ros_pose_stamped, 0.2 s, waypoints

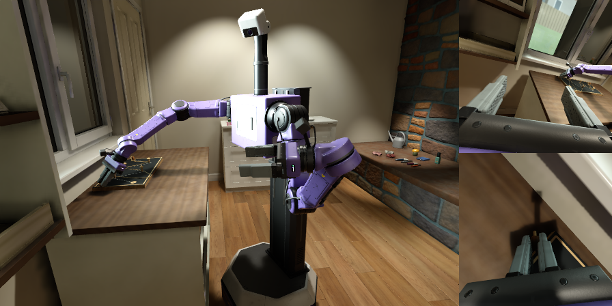R 759 -259 52, 63 3 -77, 52 -76 39, 15. L 360 460 291, 81 -59 -7, -57 -81 15, 94. Base. Camera 626 975 473, -38 -89 -27, -92 40 -4
right_pose: {position: {x: 0.7595, y: -0.2593, z: 0.0521}, orientation: {x: 0.881, y: 0.332, z: 0.320, w: 0.103}}
right_gripper: {position: 0.0147}
left_pose: {position: {x: 0.3605, y: 0.4602, z: 0.2909}, orientation: {x: 0.711, y: -0.172, z: 0.631, w: 0.259}}
left_gripper: {position: 0.0940}
base: {forward: 0.0000, left: 0.0000, turn_left: 0.000}

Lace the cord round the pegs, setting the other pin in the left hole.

right_pose: {position: {x: 0.7566, y: -0.2249, z: 0.0541}, orientation: {x: 0.849, y: 0.416, z: 0.299, w: 0.130}}
right_gripper: {position: 0.0005}
left_pose: {position: {x: 0.3605, y: 0.4604, z: 0.2908}, orientation: {x: 0.711, y: -0.172, z: 0.631, w: 0.259}}
